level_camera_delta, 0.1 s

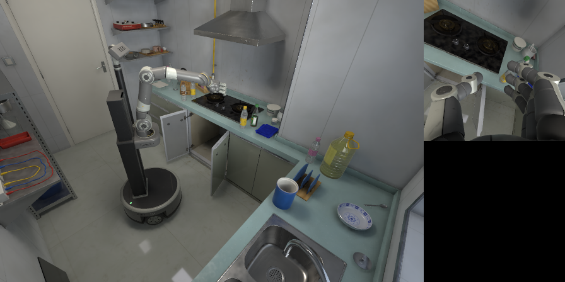R 88 663 1638, 52 59 62, 85 -27 -46, 48, tips 0 -37 176, 30 34 178, 0 34 178, -30 34 178. Base. Camera 1859, 1 59 81, 100 -2 0

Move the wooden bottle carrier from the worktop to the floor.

R500500500500500500501t500500500i500501500m500501500r500501500 B527501568
